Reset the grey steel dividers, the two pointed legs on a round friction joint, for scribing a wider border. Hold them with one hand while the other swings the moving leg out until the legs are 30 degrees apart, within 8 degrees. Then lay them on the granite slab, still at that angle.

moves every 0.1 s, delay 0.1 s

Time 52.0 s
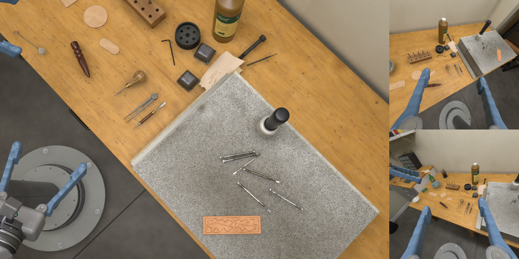C580 R423693267522552583595510469124e430709150 L398697341568573502516488402124e303691392

hold
L504506498
L509516496500499501500
L517529493501498502500
L523540492501497502500
L528548490501497502500
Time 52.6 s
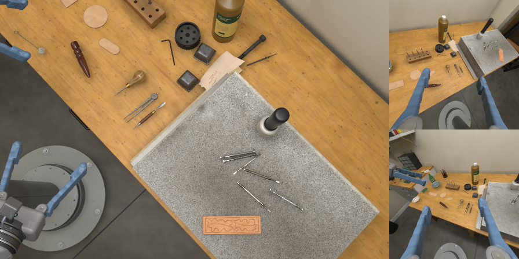C580 R423693267522552583595510469124e430709150 L403705340567574504518489402124e308694392

L531553489501497502500
L533556487502497503500
L533558487502497503460
L533558487502496503460
L534558487501496502460
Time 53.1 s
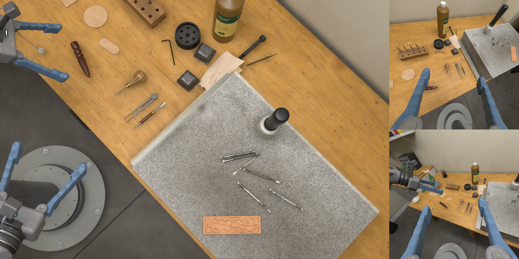C580 R423693267522552583595510469124e430709150 L416729334563577508523492403124e322705388

L534558487501496502500e533522486
L534558487501496502500e533506488
L534557488502497502460e535489490
L534557488502497503460e538481489
L534557489501497503462e540483485
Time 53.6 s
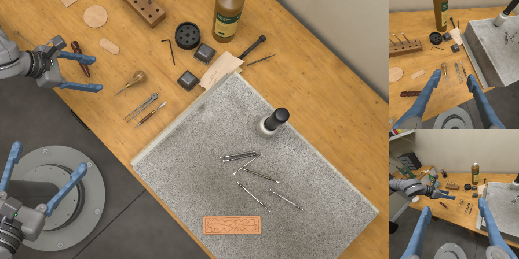C580 R423693267522552583595510469124e430709150 L431754328559579513528495404055e338707383

L534557491501496503500e541490481
L535557493501496502500e540498478
L535557495501496502500e538507475
L536557498501497502500e533516474
L536555502501497502500
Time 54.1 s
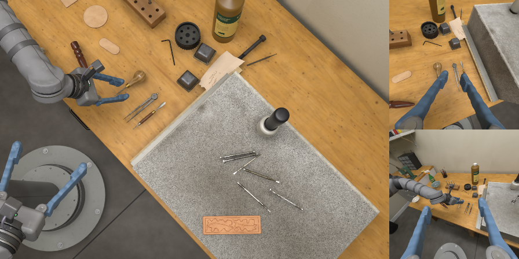C580 R423693267522552583595510469124e430709150 L446779325555582518534498406033e355707373

L533551506501498502500
L530544509501498501500
L524535509500498501500
L518526508e510512486
L512516505500499500500e508502491
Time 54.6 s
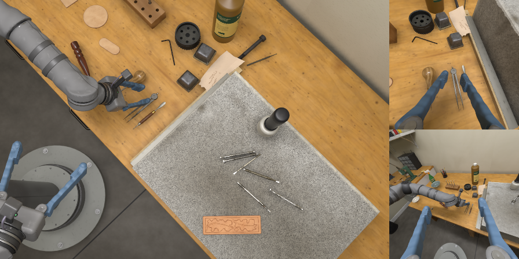C580 R423693267522552583595510469124e430709150 L458797328552583520536500407033e362717364

L507509504e507496495
Le505495498
hold
hold
hold
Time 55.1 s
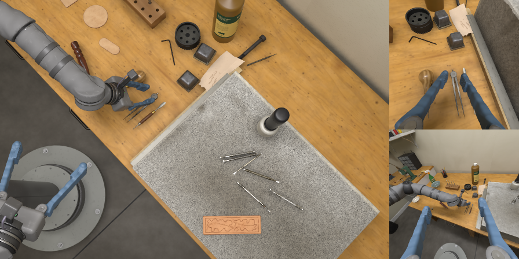C580 R423693267522552583595510469124e430709150 L460800329552583521537500407033e364715362

L504505502
L509510503
L513516504
L514518505
L511519504
L507518503
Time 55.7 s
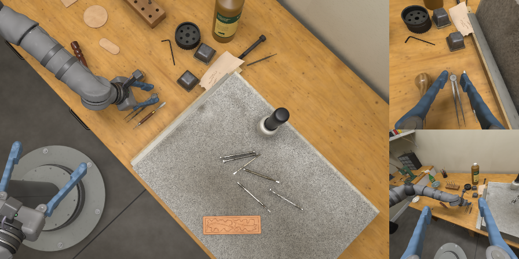C580 R423693267522552583595510469124e430709150 L464805330552583521537500407033e366719359

L504516501
R501501500 L501513500
R505505499500500503500 L501509500
R510509498500500507500 L500506500500500500467
R516515496500501512500 L500504500
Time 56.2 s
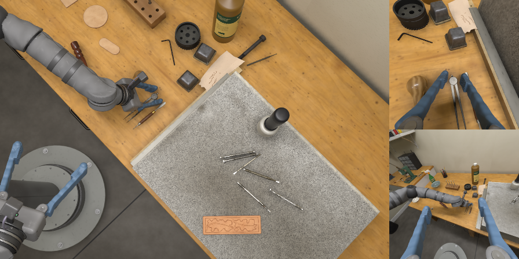C580 R424694267521552583594511469124e430710149 L465811331552583521537500407033e366723357

R521519495500501515500
R525523495500501517500
R528525494500501519500
R529527494500501520500
R529527494500501520460 L500502501
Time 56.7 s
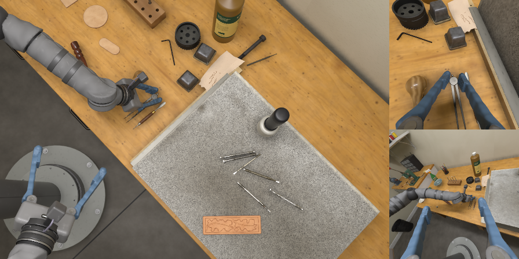C580 R433702265508556583589534468124e425718144 L465811330552583521537500407021e366723356

R529527494500501520460 L500494500
R529527493500501521460 L501483498499501500500
R529527493500501521500 L502468496
R529527493500502520460 L503457495
R529527494500502520460 L504447494498501500500e503467512
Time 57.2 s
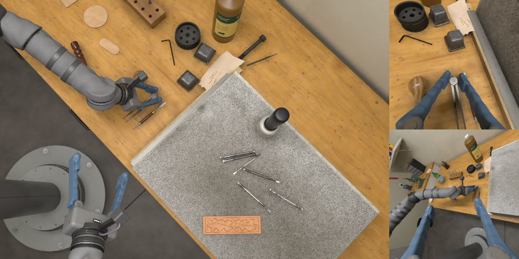C580 R446714262492555583574560468084e422724144 L466804330553583520536499407021e366718359

R529526494500502520460 L504442492498501500500
R529526494500501520460 L506439488497502499500
R529526494500501520500 L509441483496502499500
R529526493500501520500 L514444475494503499500
R529527494500501521500 L517448468492504498500
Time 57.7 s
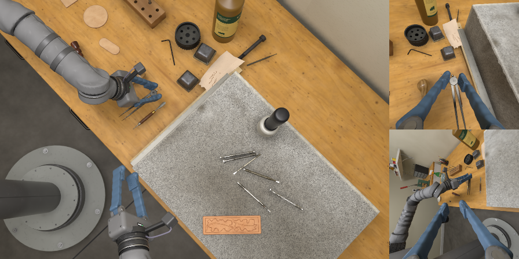C580 R458725259477550584552579467028e423728149 L468780325554583515534495406021e368704362

R529527494499501520500 L521455460491506498500
R529527495499501520500 L524462455490507497500
R528526497499502520500 L527468451488507496500
R525528500500502520500 L527472450488507496500
R519530510500501519500 L525477452488507496500
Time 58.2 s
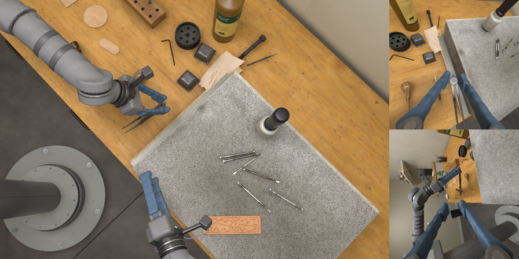C580 R471737257464541584524591467028e427729158 L478762307558582498525480405021e374701356

R512531519500501517500 L523480457489506497500
R501527528500501511500 L518485466491505497500
R491521532 L513488475494503498500
R487514530e496516516 L508493484496502498500
R488510524 L504496491
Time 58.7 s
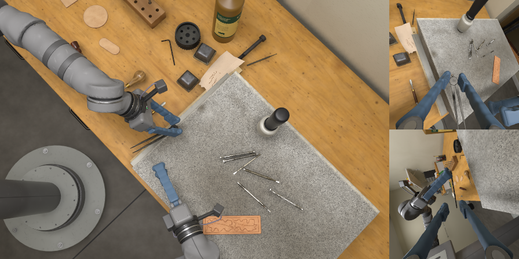C580 R473748266458532585507594467028e428733170 L486755291560578483517467407021e378702349

R493506515 L502499497
hold
hold
hold
R496502506
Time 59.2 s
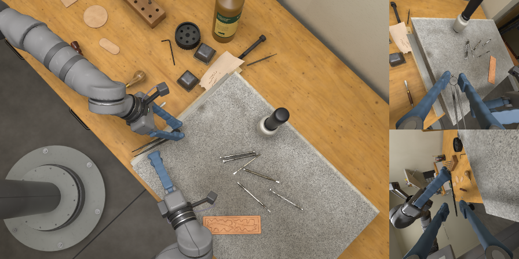C580 R470750271458533585507594467028e427735171 L487754289560578482516466407021e379703348

R493505512
R489508518
R488508520
R489508519
R491506516
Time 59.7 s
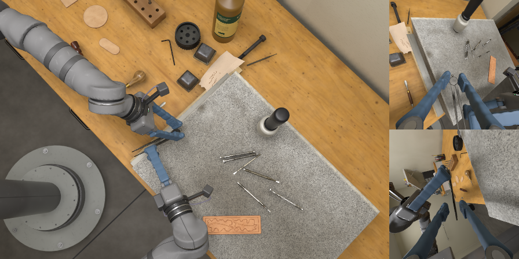C580 R467753277458533585507594467028e426738174 L487754290560578482516466407021e379703348

R493505513
R494504509
R497503505
hold
hold
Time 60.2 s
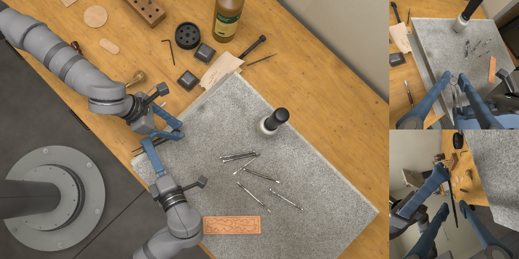C580 R464754282458533585507594467028e426740176 L487754290560578482516466407021e379703348

R500500500500500500472
hold
hold
hold
hold
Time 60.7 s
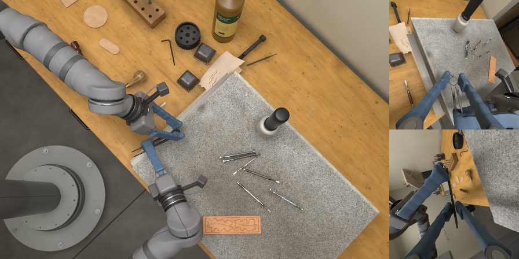C580 R464754282458533585507594467003e426740176 L487754290560578482516466407021e378703348

hold
R500500500500501500500
R499501502500503499500
R499501504500506498500
R498502506500509497500
R498503507501511496500
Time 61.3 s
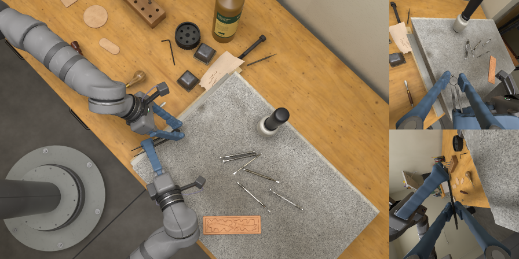C580 R464755283464534587507594466003e423742174 L487754290560578482516466407021e378703348

R498503509501512496500
R498503509502513495500
R499503510502513495500
R499503510502513495500e480520494
R500503510501513496500
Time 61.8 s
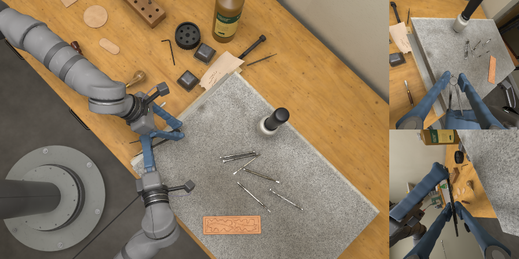C580 R463757287484534592507594466003e416750169 L487754290560578482516466407021e379703348

R500503509501512496500
R500502508501511496500
R500502507501509497500
hold
hold
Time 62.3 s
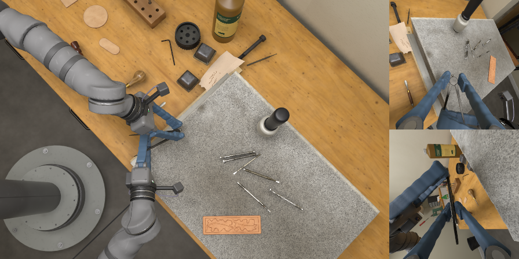C580 R463758290500534594506594466003e410755168 L487754290560578482516466407021e379703348

hold
hold
R500500500500500500522
hold
hold
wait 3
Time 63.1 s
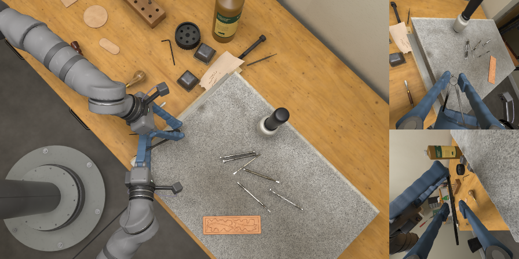C580 R463758290500534594506594466028e410756168 L487754290560578482516466407021e379703348

R500499498
R500496488
R500491475
R500486460
R500482451
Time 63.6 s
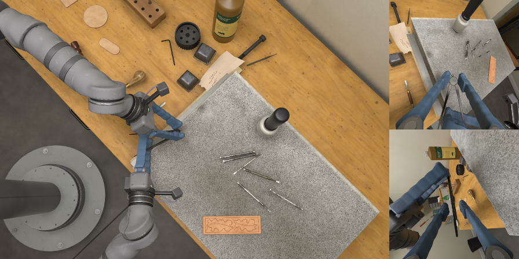C580 R463755283500534594506594466028e409754162 L487754290560578482516466407021e378703348

R502480443
R504478440e489485457 L501500499
R506477438 L504502496503499501500
R508476439 L508506493505497502500
R509477442 L513509489508496503500
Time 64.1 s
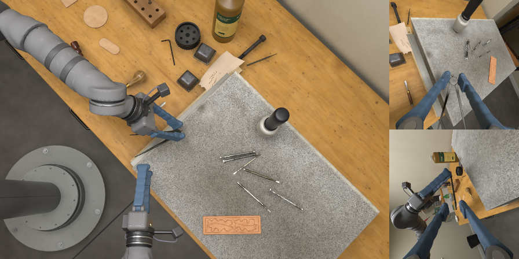C580 R465746258501534594506594466028e404747144 L488755288560579484517468407021e380702346

R509479447 L516512487510495503500
R508483456 L520514484513493503500
R507486465 L523517482515492504500
R504492478 L525520480516492504500
L524523481516492504500
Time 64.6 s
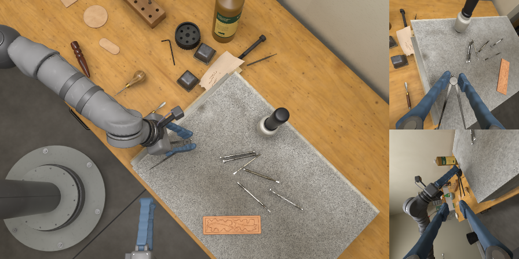C580 R468739240500534594507594466028e402739133 L497762282556583504528487405021e390699323

L519525484513493502500
L513527488510495501500
L507526494
L503524497
L501519500
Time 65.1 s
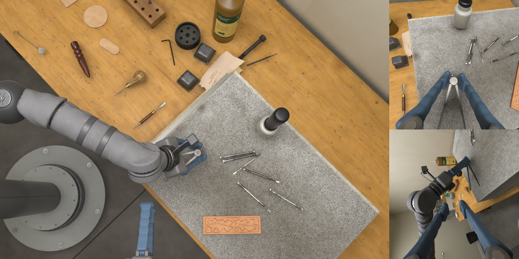C580 R468738239500534594506594466028e401739133 L502773277553583519534500406021e392704296

L500514500
L500509500
L500504500
hold
hold
L500503500500500501524
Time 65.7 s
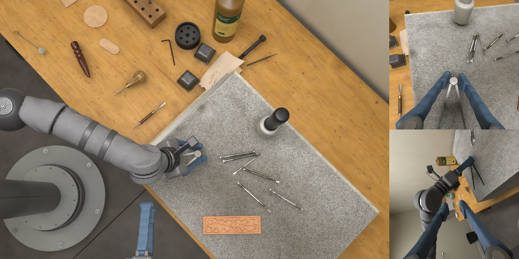C580 R468738239500534594507594466028e401739133 L502776277553582519534500406021e391706295

hold
hold
hold
L500504498
hold
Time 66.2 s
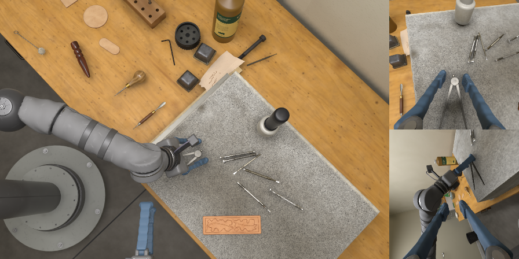C580 R468738239500534594507594466028e401739133 L502775277553583519534500406044e391706294

L499503498
L498495498
L497485497
L491471498
L484463499500500500535
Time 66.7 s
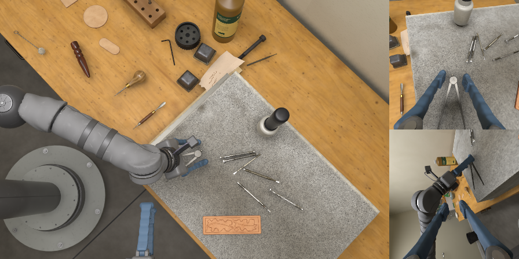C580 R468738239500534594506594466028e401739132 L501771276553583519534500406045e392703299

L473460501
L464459501
L460462501
L461466501
L466472501
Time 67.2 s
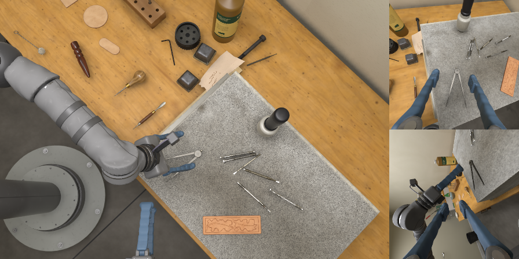C580 R468738239500534594506594466028e401739133 L488755277554582519534500406080e391690320

L473478501
L483487501
hold
hold
hold
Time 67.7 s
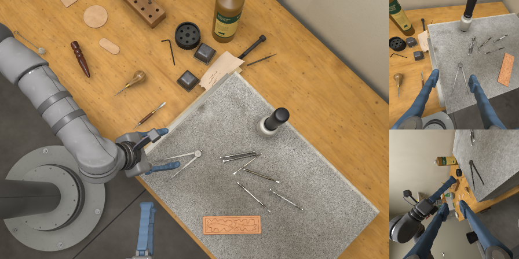C580 R468738239500534594506594466028e401739133 L480749277553583519534500406080e390684325

L500499500
hold
hold
hold
hold
hold
